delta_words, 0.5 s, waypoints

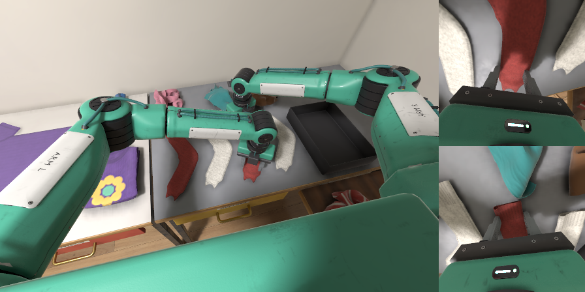R 83 597 549, 0 100 0, 82 0 58, 52. L 117 597 346, 1 100 1, 95 0 -31, 52. Base. Head -12 54. Camera 1411, 0 81 59, 100 0 0

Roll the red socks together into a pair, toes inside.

R down 3 tipaway 0 close 9 L down 3 tipaway 0 close 9 B500500500
